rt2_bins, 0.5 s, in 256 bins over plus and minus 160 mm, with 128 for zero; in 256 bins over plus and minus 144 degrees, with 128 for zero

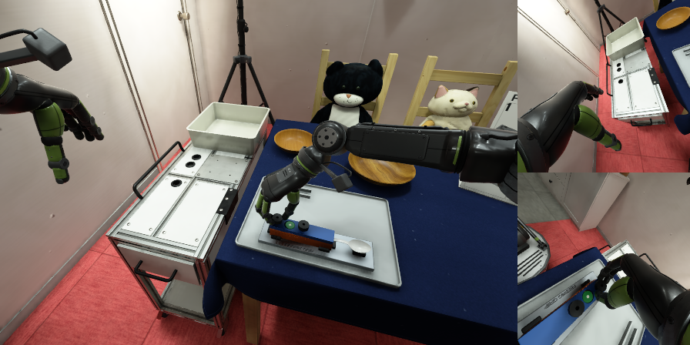R 470 -101 76, -1 -1 -100, -4 100 -1, 19, tips 15 31 124, 24 64 125, 7 65 125, -10 42 57, -22 42 51. L 461 242 296, 0 0 -100, -100 0 0, 96, tips 15 12 123, 21 -106 124, 4 -106 125, -13 -107 122, -28 -104 102. Base. Camera 106 -10 517, 77 -9 -63, -12 -99 0

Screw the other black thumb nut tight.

0 127 129 127 128 128 98 245 128 128 128 128 128 128 128 128 128 128 128 128 128 128 128 128 128 128 128 128 128 0 128 128 128 128 128 128 128 128 128 128 128 128 128 128 128 128 128 128
